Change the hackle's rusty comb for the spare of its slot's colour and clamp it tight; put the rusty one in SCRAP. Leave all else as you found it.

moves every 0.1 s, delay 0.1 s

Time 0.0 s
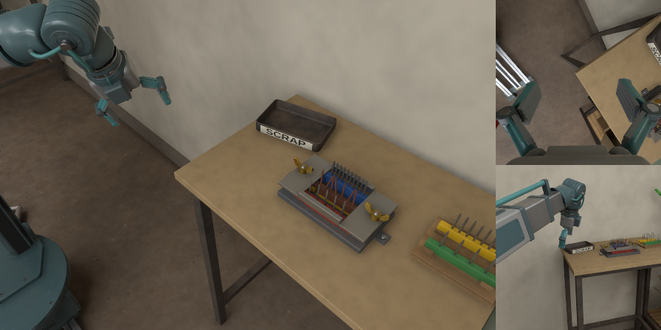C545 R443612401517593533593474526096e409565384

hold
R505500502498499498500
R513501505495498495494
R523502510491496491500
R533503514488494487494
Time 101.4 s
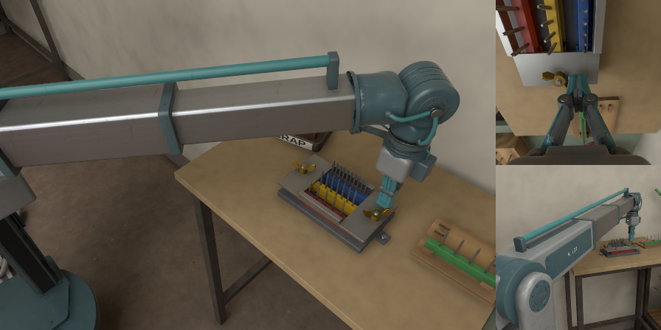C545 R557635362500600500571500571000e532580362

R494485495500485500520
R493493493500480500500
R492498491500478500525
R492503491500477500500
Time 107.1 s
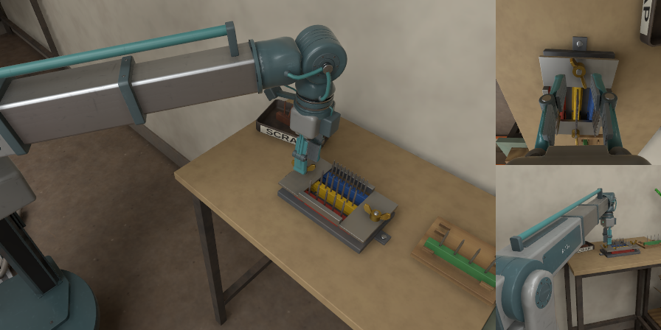C545 R523634387500600500564500577034e499578383

R499513502500499500500
hold
hold
hold
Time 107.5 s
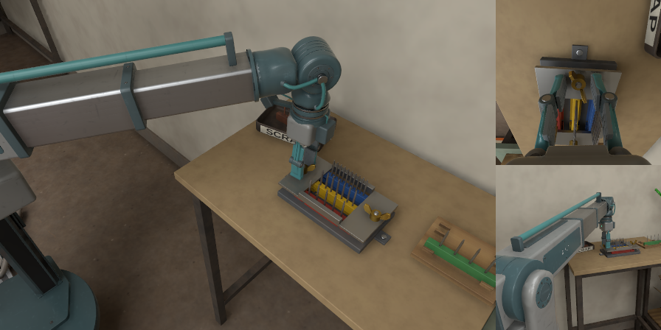C545 R522638388500600500563500578034e497583384

R500500500500500500467
hold
hold
hold
hold
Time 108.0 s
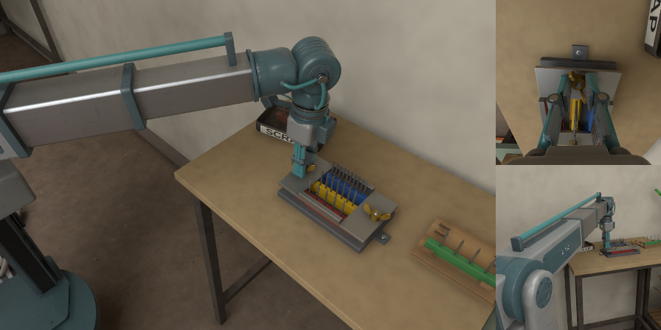C545 R522638388500600500563500578017e497583384

hold
hold
hold
hold
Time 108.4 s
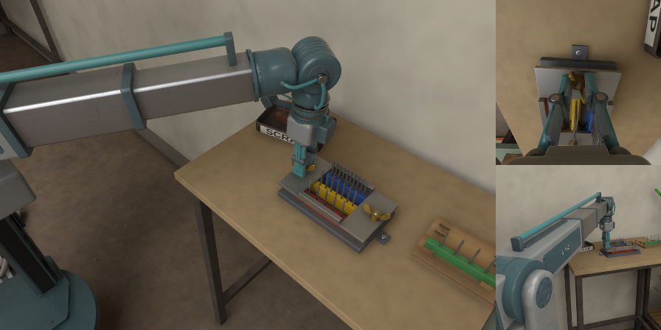C545 R522638388500600500563500578017e497583384

hold
R500500500500515501500
R500500500500530501500
R500500500500541500500
R500500500500545500500
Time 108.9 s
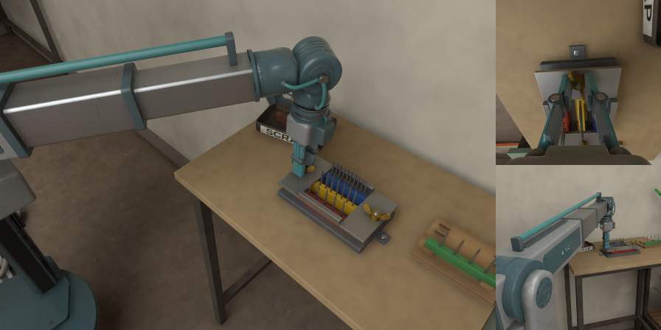C545 R522638388500600500577500564017e498583384

R500500500500546500500
R500500500500544500500
R500500500500532500500
R500499500500519500500
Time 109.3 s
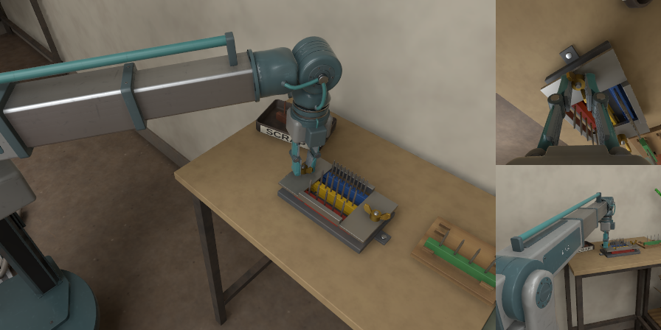C545 R522638388500600500599500516017e498583384

hold
hold
hold
hold
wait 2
